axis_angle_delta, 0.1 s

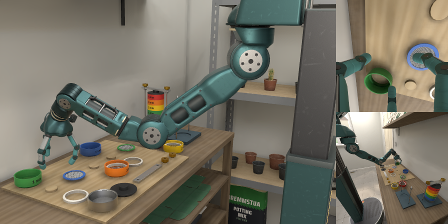R 640 201 70, 14 5 -99, -93 36 -11, 91, tips 0 -54 152, 47 27 153, -47 27 153. Base. Camera -184 979 509, 45 -86 -25, -88 -47 2

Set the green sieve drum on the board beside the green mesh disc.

position: 2.2 4.7 -0.2; rotation: 0.22 -0.28 0.93 2.9; gripper: 9.2; thumb: 0.0 0.0 0.0; index: 0.0 0.0 0.0; middle: 0.0 0.0 0.0
